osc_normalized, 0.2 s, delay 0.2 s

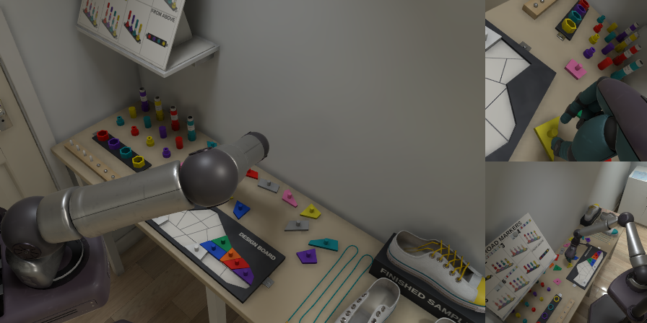R 504 191 74, 0 0 -100, -40 92 0, 10, tips 15 29 124, 15 65 126, 6 43 73, -10 40 66, -21 40 59. Camera 208 -582 955, 31 65 -69, 90 -43 1

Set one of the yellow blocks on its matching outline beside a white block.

[0.000, 0.001, -0.009, -0.002, 0.001, 0.006, 0.79, 0.000, 0.000, 0.000, 0.000, 0.000, 0.000, 0.000, 0.000, 0.000, 0.000, 0.000, 0.000, 0.000, 0.000, 0.000]
